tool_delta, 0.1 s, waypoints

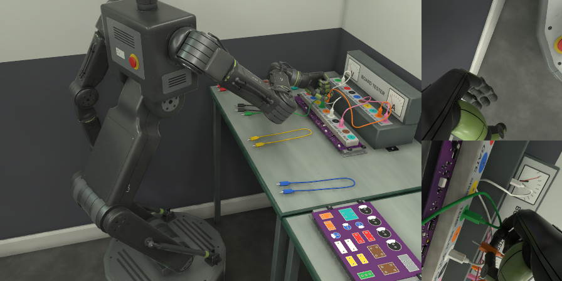R 440 768 1431, 69 33 -65, 68 2 73, 1, tips 18 34 106, 19 56 108, 7 45 63, -10 43 56, -22 41 51. L -523 1230 1412, -33 65 -68, 6 -71 -70, 36, tips 15 -21 124, 21 -72 126, 4 -73 125, -12 -73 122, -27 -75 109. Base. Camera 1668, 0 55 83, 100 1 0

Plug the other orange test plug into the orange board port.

R504500501500500500499t501510495i502489494m500500500r500500500l500500500 L500500501500500501501t500500500i500500500m500499500r500500500l500499500 B500500500
